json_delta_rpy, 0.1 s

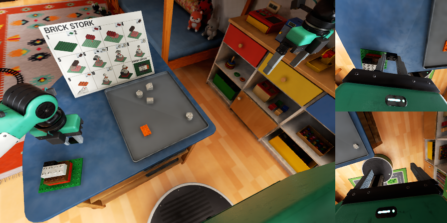R 422 -331 306, 0 0 -100, 0 -100 0, 110. L 494 361 107, 1 -1 -100, -20 -98 0, 31. Base. Camera 199 184 607, 49 -27 -83, -37 -92 8

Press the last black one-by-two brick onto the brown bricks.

{"left": {"position": {"x": -15.6, "y": 18.0, "z": 2.4}, "rotation": {"roll": -0.1, "pitch": -0.1, "yaw": 0.2}, "grip": 0.18}}
